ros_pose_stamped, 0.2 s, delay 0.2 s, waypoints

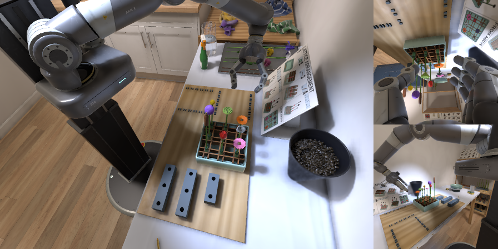R 468 481 240, 22 -60 -77, 97 24 9, 79, tips 0 -52 176, 30 50 178, 0 50 178, -30 50 178. Base. Camera 682 -148 835, -42 42 -80, 79 60 -10
pose: {position: {x: 0.4677, y: 0.4808, z: 0.2396}, orientation: {x: 0.593, y: 0.730, z: -0.177, w: 0.291}}
gripper: {position: 0.0791}
thumb: {thumb_x: 0.0000, thumb_y: -0.0524, thumb_z: 0.1757}
index: {index_x: 0.0303, index_y: 0.0500, index_z: 0.1782}
middle: {middle_x: 0.0000, middle_y: 0.0500, middle_z: 0.1779}
ring: {ring_x: -0.0303, ring_y: 0.0504, ring_z: 0.1780}
base: {forward: 0.0000, left: 0.0000, turn_left: 0.000}

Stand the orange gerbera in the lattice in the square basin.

pose: {position: {x: 0.4664, y: 0.4805, z: 0.2414}, orientation: {x: 0.593, y: 0.729, z: -0.179, w: 0.291}}
gripper: {position: 0.0801}
thumb: {thumb_x: 0.0000, thumb_y: -0.0529, thumb_z: 0.1757}
index: {index_x: 0.0303, index_y: 0.0501, index_z: 0.1781}
middle: {middle_x: 0.0000, middle_y: 0.0510, middle_z: 0.1778}
ring: {ring_x: -0.0303, ring_y: 0.0501, ring_z: 0.1779}
base: {forward: 0.0001, left: 0.0000, turn_left: 0.000}
